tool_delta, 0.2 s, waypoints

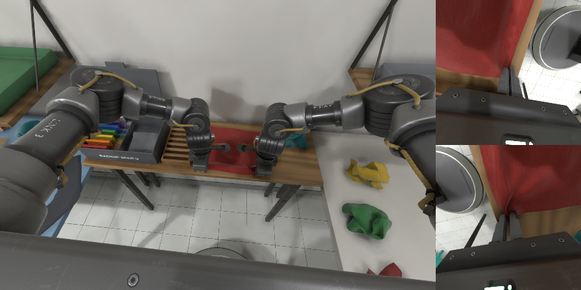R 160 666 349, 0 100 4, 10 -4 99, 8. L -54 666 365, 2 100 4, -11 5 -99, 2. Base. Head 6 54. Camera 680, 0 81 58, 100 0 0

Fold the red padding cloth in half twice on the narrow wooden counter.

R499502488500500500498 L499498487500499499498 B500500500 E501499
